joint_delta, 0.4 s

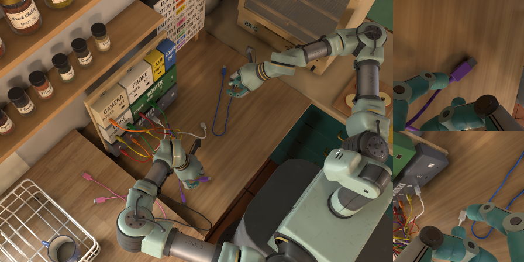R joints 106 64 -106 127 -130 63 30, 521 -239 190, 58 28 -77, -69 -33 -64, 28, tips 0 29 102, 17 9 147, -16 9 147. L joints 92 26 -110 100 -89 74 -95, 415 50 40, -30 -25 -92, -70 -60 39, 31, tips 0 -28 103, 18 -11 147, -19 -10 146. Torso joints 389. Base. Camera 148 435 1333, 27 -36 -89, -77 -64 2

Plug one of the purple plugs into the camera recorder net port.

R500500500500500500500501t500500500i500500500m500500500 L500503500500499499504499t500500500i500500500m500499500 B500500500
